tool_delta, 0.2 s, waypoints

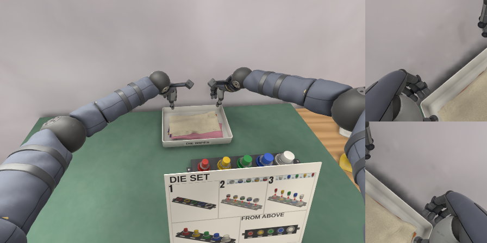R 158 510 594, -7 100 2, -21 -4 98, 40, tips 15 19 124, 21 75 125, 4 75 126, -13 75 122, -28 77 109. L -44 512 579, 7 100 3, -6 3 -100, 40, tips 15 -19 124, 21 -75 125, 4 -75 125, -12 -75 122, -28 -77 109. Base. Head 0 48. Camera 662, 0 74 67, 100 0 0

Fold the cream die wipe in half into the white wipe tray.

R498489486498500500507t500496500i500503500m500503500r500503500l500504500 L500511486502500500507t500504500i500497500m500497500r500497500l500497500 B500500500
